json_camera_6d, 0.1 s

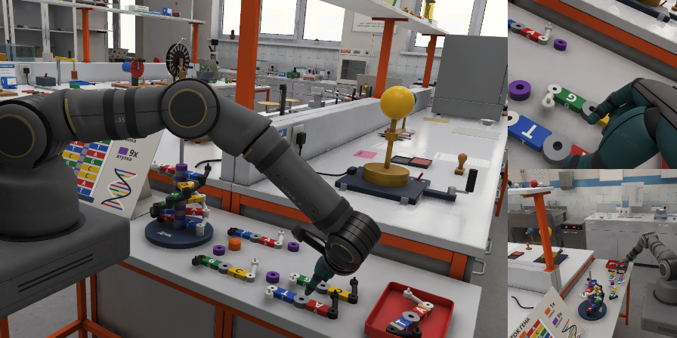R 118 222 842, -43 78 45, 52 -19 83, 25, tips 12 13 104, 13 66 105, 5 37 62. Base. Camera 487, 7 -96 -27
{"arm": {"position": [0.118, 0.222, 0.842], "rotation": [-0.740, -0.591, 0.321, 0.516, -0.194, 0.834], "gripper": 0.025, "thumb": [0.012, 0.013, 0.104], "index": [0.013, 0.066, 0.105], "middle": [0.005, 0.037, 0.062]}, "base": [0.000, 0.000, 0.000]}

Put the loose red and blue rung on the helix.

{"arm": {"position": [0.115, 0.225, 0.844], "rotation": [-0.740, -0.591, 0.320, 0.516, -0.194, 0.834], "gripper": 0.026, "thumb": [0.012, 0.014, 0.104], "index": [0.013, 0.066, 0.105], "middle": [0.005, 0.037, 0.062]}, "base": [0.000, 0.000, 0.000]}
